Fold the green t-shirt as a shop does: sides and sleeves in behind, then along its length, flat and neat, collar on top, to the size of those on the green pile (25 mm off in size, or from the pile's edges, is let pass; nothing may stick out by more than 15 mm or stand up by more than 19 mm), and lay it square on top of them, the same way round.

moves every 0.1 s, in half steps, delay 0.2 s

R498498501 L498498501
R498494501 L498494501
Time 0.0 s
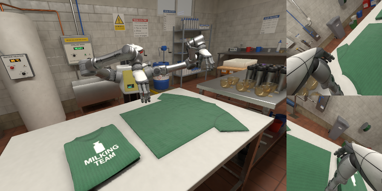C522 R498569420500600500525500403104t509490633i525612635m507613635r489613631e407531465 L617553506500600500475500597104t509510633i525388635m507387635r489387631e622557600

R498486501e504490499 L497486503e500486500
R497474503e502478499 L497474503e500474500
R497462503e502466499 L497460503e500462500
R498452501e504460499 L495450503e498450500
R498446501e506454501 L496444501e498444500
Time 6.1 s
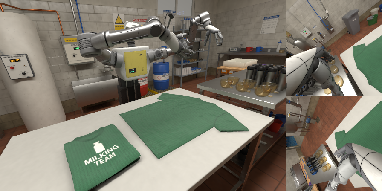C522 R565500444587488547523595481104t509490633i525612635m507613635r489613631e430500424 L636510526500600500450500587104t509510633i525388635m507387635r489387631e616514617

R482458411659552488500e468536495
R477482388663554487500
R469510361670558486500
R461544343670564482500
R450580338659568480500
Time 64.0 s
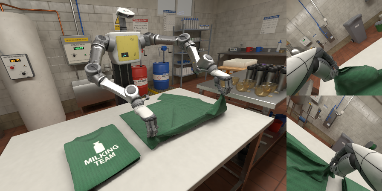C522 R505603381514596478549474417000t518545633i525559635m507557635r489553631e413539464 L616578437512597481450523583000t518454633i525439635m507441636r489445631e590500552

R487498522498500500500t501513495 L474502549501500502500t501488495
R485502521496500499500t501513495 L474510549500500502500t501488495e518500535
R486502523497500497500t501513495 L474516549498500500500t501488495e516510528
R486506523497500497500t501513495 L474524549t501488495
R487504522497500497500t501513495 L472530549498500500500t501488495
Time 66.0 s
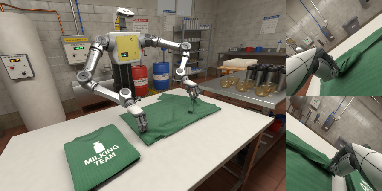C522 R494610400519593469548463420000t518545633i525559635m507557635r489553631e394552474 L590605483515595475451530582000t518454633i525439635m507441636r489445631e601520587

R497502505t501513495 L491510514t501488495
R497500503t501513495 L494506509t501488495
R497498503t501513495 L494502507t501488495
Rt501513495 Lt501488495
Rt501513495 L498498501t501488495
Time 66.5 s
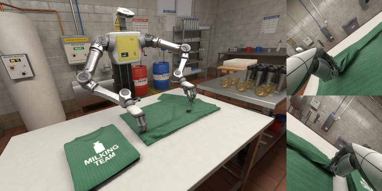C522 R493611401519593468548463420000t518545633i525559635m507557635r489553631e393553475 L588608487516595473452531582000t518454633i525439635m507441636r489445631e601522589

Rt501513495 Lt501488495
Rt501513495 Lt501488495
Rt501513495 Lt501488495
Rt501513495 Lt501488495
R500498500t501513495 Lt501488495
R500498498t501513495 Lt501488495
Rt501513495 Lt501488495
Rt501513495 Lt501488495
Rt501513495 Lt501488495
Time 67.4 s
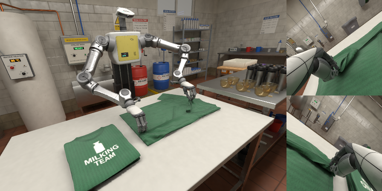C522 R493611401519593468548463420000t518545633i525559635m507557635r489553631e394553475 L588608487515595474452531582000t518454633i525439635m507441636r489445631e601522589

Rt501513495 Lt501488495
R497500503t501513495 L497500503t501488495
R497502503502500500500t501513495e504492493 L496504507502500500500t501488495
R497504505507500504500t501513495 L491508512503500503500t501488495
R494504507511500507500t501513495 L488512518505500503500t501488495
R491506510511500507500t501513495 L485514521507500504500t501488495
R493504511511500507500t501513495 L484514523509500504500t501488495e499496494
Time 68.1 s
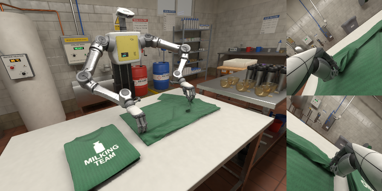C522 R492613402516595473549469418000t518545633i525559635m507557635r489553631e394551473 L586611489514596476451527583000t518454633i525439635m507441636r489445631e601523590

R493506511513500507500t501513495 L484514523509500504500t501488495e500494492
R493506511515500508500t501513495 L484512523509500506500t501488495
R493504511516500510500t501513495 L484510523513500507500t501488495
R493502513516500510500t501513495 L486506523515500508500t501488495
R494500509514500509500t501513495 L487504520513500507500t501488495
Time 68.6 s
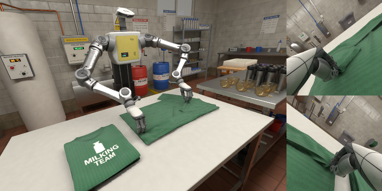C522 R491615405509598485550483415000t518545633i525559635m507557635r489553631e394546469 L582615495508599486450517585000t518454633i525439635m507441636r489445631e601521590

R496500507509500506500t501513495 L491502512509498504500t501488495
R497496503505500503500t501513495 L494500507t501487495
Rt501513495 L497498503502500500500t501487495
Rt501513495 Lt501488495
Rt501513495 Lt501488495
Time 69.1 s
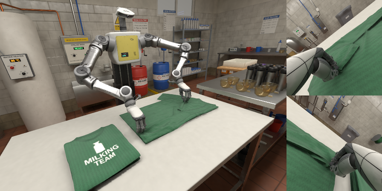C522 R490615406505599491551490415000t518545633i525559635m507557635r489553631e395542466 L580615498506599491449510585000t518454633i525439635m507441636r489445631e602519589

Rt501513495 Lt501488495
Rt501513495 Lt501488495
R497498503502500500500t500510497i498492497m500498499r500502500 L499498504501500502500t500491497i498508497m499504498r500499500
R497498505504500501500t500503499i499496498m500500499r500505500 L497498505503500503500t500498500i499504499m500501499r500496500
R497498505505500503500t499493501i500504500m500506500r500511500 L497498505505500503500t499507502i500498500m500496500r500491500
R497498505505500503500t499495502i500501500m500502501r500506500 L497498505505500503500i500501500m500498500r500494500
R497498505505500503500t499492501i500504500m500505501r500506500 L497498505505500503500t498510501i500496500m500495500r500494500
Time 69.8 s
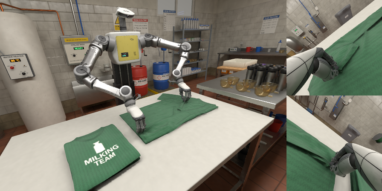C522 R489615407504600494551493414000t518544633i525560635m507559634r489558631e395541466 L580615499504600494449507586000t518455634i525439635m507440635r489441631e602518589

R497498505505500503500t500497500i500502500m500501500r500501500 L497498505505500503500t500503500i500499500m500499500r500499500
R497496505505500503500t499496500i500505500m500505500r500504500 L495496505505500503500t499503500i500496500m500497500r500497500
R497498505505500503500t500499500i500501500m500501500r500501500 L495496505505500503500t500500499i500499500m500499500r500499500
R497498505505500503500t499497500i500503500m500504500r500504500 L497498505505500503500t499504500i500496500m500496500r500496500
R497498505505500503500t500499500i500501500m500501500r500501500 L497498505505500503500t500501500i500499500m500499500r500499500
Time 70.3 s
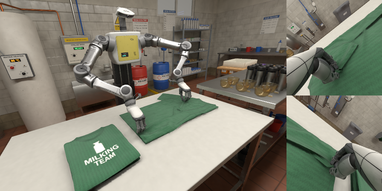C522 R489615408501600499551498414012t516537634i525565635m507565635r489565631e396539464 L579615500500600499449502586012t516463634i525435635m506435635r489435631e602516588

R496496507505500503500t499496500i500504500m500504500r500504500 L497498505507500504500t499504500i500496500m500497500r500496500
R496498507507500504500t500499500i500501500m500501500r500501500 L497498505507500504500t500501500i500499500m500499500r500499500
R495498505507500504500t499496500i500504500m500504500r500504500 L497498505505500503500t499504500i500496500m500496500r500496500e500486484
R497498505505500503500t499494500i500506500m500506500r500506500 L496498507506500501500t499506500i500494500m500493500r500493500e499488485
R493496513503500503500t499492500i500508500m500508500r500508500 L491496510504500501500t499508500i500492500m500492500r500492500e499494494
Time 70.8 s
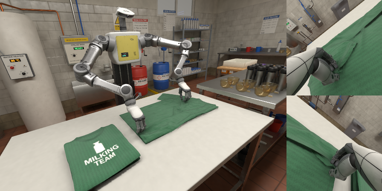C522 R488615410498600505551505414018t516534634i525568635m507568635r489568631e397537463 L578615501497600504449495586019t516467634i525432635m506432635r489431631e603513586

R489494520r500506500 L487496520e501498504
R484496525 L484496525
R483496527 L483496527
R484496525t500499500 L484496525
R486496523e485496501 L486496523
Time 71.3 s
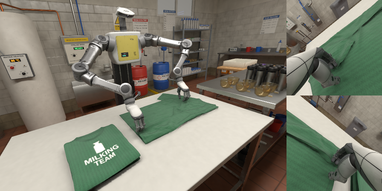C522 R485615414496600506551507414034t514526634i525576635m507576635r489577631e393536464 L575615506497600506449493586035t514475634i525424635m506424636r489424631e603513588

R486490525e484492498 L486492525
R484484525 L485484527
R484474525 L484474525
R484466523 L486466523
R489462522 L487462522
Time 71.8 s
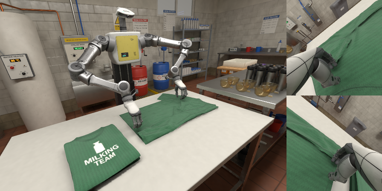C522 R481612420496600506551507414034t514525634i525576635m507576635r489577631e387534464 L572612512497600506449493586035t514475634i525424635m506424636r489424631e604511592

R490462518 L490462518e507468506
R493474513 L493474511e504478501
L497488503
R498498501
R500498502
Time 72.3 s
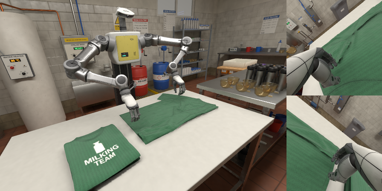C522 R479605424496600506551507414034t514525634i525576635m507576635r489577631e383531463 L570605515497600506449493586035t514475634i525424635m506424636r489424631e606506595

Ri500501500m500501500r500501500 L500498502t500501500m500499500r500499500
R497498505t500498500i500503500m500503500r500503500 L497498505t500503500i500498500m500497500r500497500
R494498509 L494498509
R490498516498500500500t500498500 L490498518
R484498525 L486498525498500500500
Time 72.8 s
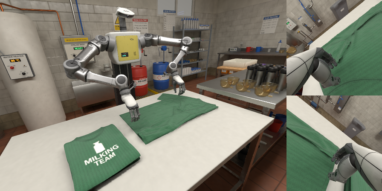C522 R479605425496600506551507414039t514524634i525578635m507579635r489579631e382531464 L569605516497600506449493586039t514477634i525422635m507421636r489421631e606506595

R477498536499500498500 L478500534
R472498543499500498500 L474500541497500497500
R468500548497500497500e466502515 L470500548e499512520
R468500548 L470500550497500497500e500510518
R468502550498500500500 L470502550
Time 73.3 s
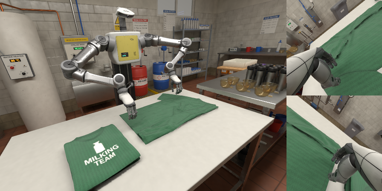C522 R473605434498600504551504414039t514523634i525579635m507579635r489580631e375532467 L564605525498600504449496586040t514477634i525422635m507421636r489421631e606509601

R468504550498500500500 L468502550496500499500
R468502550496500499500 L468504550
R468502550 L470504550498500500500
R468504548499500498500 L470504550497500497500e497518520
R468504548499500498500 L470506550497500497500
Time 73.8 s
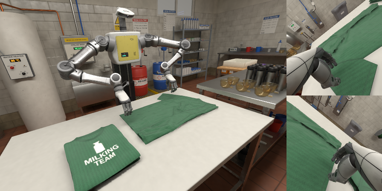C522 R465605446499600501551501414039t514523634i525579635m507579635r489580631e365534473 L556605538499600501449499586040t514477634i525422635m507421636r489421631e605514608

R468508548497500497500 L470510548497500497500
R470512548e472508524 L471514547
R471518547496500499500e476510523 L471518547496500499500
R473522543496500499500 L473520545
R477522536497500497500 L477520538499500498500
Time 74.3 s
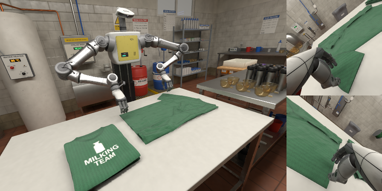C522 R457608458501600498551497414039t514523634i525579635m507579635r489580631e357536480 L548608550502600497449503586040t514477634i525422635m507421636r489421631e603521614

R483518529 L483516529499500498500
R487514522 L487512520
R492508515498498500500 L492508515498500500500
R496502507 Le499502496
R497500503500500500500
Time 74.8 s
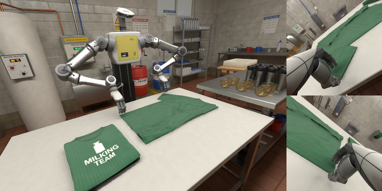C522 R453612465503600496551495414039t514523634i525579635m507579635r489580631e353539485 L544612557503600496449505586040t514477634i525422635m507421636r489421631e601527618

hold
hold
R500502500 L498502501
R500508500 L497508503
R500514502 L499516504502500500500
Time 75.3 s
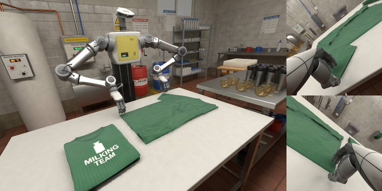C522 R452613465503600496551495414039t514523634i525579635m507579635r489580631e352539485 L544613557503600495449505586040t514477634i525422635m507421636r489421631e601527617

R500518502502500500500 L501520502
R498520501 L501520502
R498520501 L499518504
R500516502 L499516504501500502500
R500510502500500500500 L500512502
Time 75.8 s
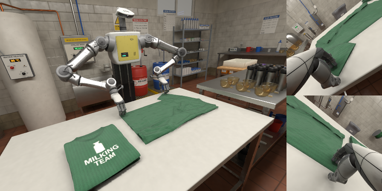C522 R452618465502600497551496414039t514523634i525579635m507579635r489580631e353542486 L544618557503600496448504586040t514477634i525422635m507421636r489421631e600530617

R500506502
Rt500501500i500498500m500498500r500498500 Lt500498500i500502500m500502500r500501500
R500506500t500504500m500499500r500495500 Lt500496500m500501500r500505500
R500506498t501508499i499496500m500498500r500494500e505500495 L500506500499500498500t501492499i499504499m500503499r500506500
Rt501514497i499493499m500497499 L500506498t501486498i499507499m500504499r500505500
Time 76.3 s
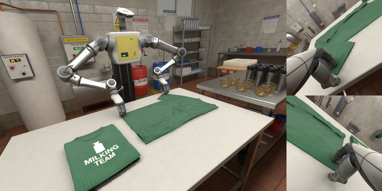C522 R452619465502600497551496414038t514523634i525577635m507578635r489576631e354542486 L544619558501600497449503586039t514477634i525423635m507422635r489424631e600529617

R500506498498500500500t501514497m500496499r500497500 Lt501486497i499506499
R502504499t501513497i500493498m500496499r500498500 L503504497496500499500t501486497i500506499m500504499r500502500
R500504500498500500500t500505499i500496499m500497500r500497500 Lt500489498i500507499m500504500r500503500
R500502502t498490503i501503501m500501501r500499500 L500502502t500493498m500503500r500503500
R498502501498500500500t498492504i500501502m500499502r500498500 L500502502499500498500t499495499i499505499m500504500r500504500
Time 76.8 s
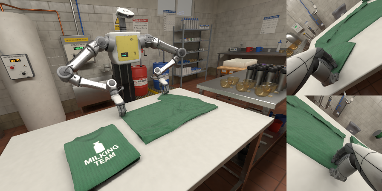C522 R453619464502600496552495414015t517540631i524569634m507572634r489571631e354542486 L545619557502600495449505586015t517460631i524431634m506428634r489428631e600530617

R500502500t499495502m500498501 L500502500t499496499i499505499m500504500r500504500
Rt500499501i500497500m500496500r500497500 Lt499496500
R499506498499500498500i500496500m500495500 L500502500498500500500t499497500i500504500m500502500r500503500
R499506498497502497500t500501500i500498500m499500500r500496500 L500502500t499497500i500504500m500503500r500503500
Rt500508498i500496499m500499499 L500500500497500497500t499497499m500503500r500503500
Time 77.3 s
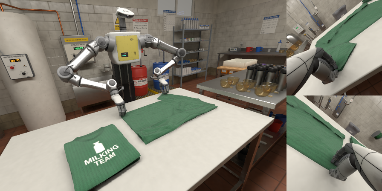C522 R453619464503600495552494415018t516534634i525569635m507569635r489568631e354543486 L545619556503600494449507586003t518454630i524437633m506433634r489434631e599531617

R499506498494500499500t501515496i499493498m500498499r500497500 L500502500497500497500t499496499i500504499m500503500r500503500
Rt501515496i499492498m500496499 L500502500497500497500t499495499i500504499m500503500r500503500
R500502498495500497500t500510497 L500500500497500497500t499495498i500504499e499502494
R500502500t499506498i500495498m500498499r500498500 L500502500t500494498i499505499m500502500r500502500
R500502500497500497500t500506498m500498500 L500502500497500497500t500494498m500502500
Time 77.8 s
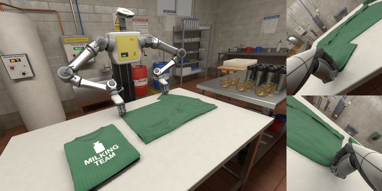C522 R454619463505599491551490415002t518546631i524562634m506565634r489564631e354544488 L545619556505599491449511585000t518454631i524439634m506437634r489438631e599532617

R500502500497500497500t500506498r500498500 L502502500497500497500t500493498i499505499
R500502500496500499500t500506498 L502502500497500497500t500493497i500506498m500502499r500501500
Rt500506498i499495499m500498500 Lt500492497r500502500
R500500500498500500500t500506498i499494499r500499500 Lt500492497m500502499
Rt500507498 Lt500492497i499506498m500502500
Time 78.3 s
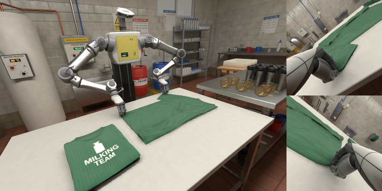C522 R454619463507599488551486415000t518547631i525562634m506564634r489562631e353545489 L546619555507599488449514585000t518454631i525440634m506439633r489440631e599532617

Rt500508497i499494498r500499500 Lt500492497
Rt500508497i499494498m500498499r500499500 Lt500492497
Rt500508497i499493498r500499500 Lt500492497
Rt500508497 Lt500492497i499507498
Rt500508497 Lt500492497
Rt500509497r500499500 Lt500491497
Rt500509497m500498500 L500500500t500491497r500501500
R498500500t500509497 L500496500t500491497m500502500
R498496500502500500500t500509497m500497500 L502492499t500491497
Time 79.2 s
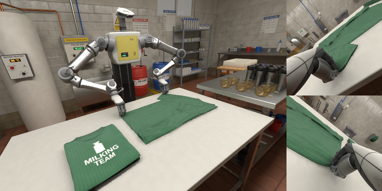C522 R454619463507599488551486415000t518546632i524562635m506563634r489560631e353545489 L546619555507599488449514585000t518454632i525440635m506440634r489442631e599532617

R500492498t500509497i499492497m500497499 L503486497502500500500t500491496i499508497m500502499
R501488496502500500500t500510497r500499500 L503480495t500491496r500501500
R501486496501500502500t500510496m500497499 L503474495501500502500t500491496
R501484496501500502500t500510496i499491497 L506468491501500502500t500491497m500501500
R503482497503500503500t500510496r500499500 L507466487503500503500t500491497e512470491
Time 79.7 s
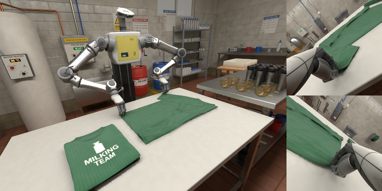C522 R454617462506599489551488415000t518547632i525562635m506562634r489559631e353544488 L547615554506599489449513585000t518453631i525440635m506442633r489443631e600529617

R505478495t500510496 L510462484t500491497e515464487
R506478491503500503500t500510496m500497499 L513458480504500501500t500491497
R505480489505500503500t500510496 L515454479504500501500t500491497i498509497
R505478489506500501500t500510496 L516454475503500503500t500491497m500501500r500501500
R505478489505500503500t500510496 L517454471503500503500t500491497
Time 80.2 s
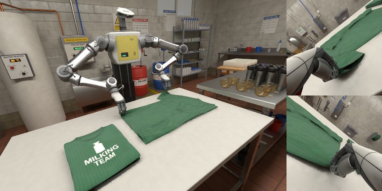C522 R456612460504600493551492414000t518547632i525562635m506562635r489558631e355540484 L550605549505600492449509586000t518452632i525439635m506442633r489443631e603520615

R507480487505500503500t500510496 L517456469503500503500t500491496i498510497
R507482487505500503500t500510496e514480477 L520456468504500501500t500490496m500502500r500501500e510452482
R507484487503500503500t500510496e511480478 L519460470504500501500t500490496i498511496
R508486485503500503500t500510496 L520462468504500501500t500489496
R508486485505500503500t500510496 L520464468503500503500t501489496r500501500
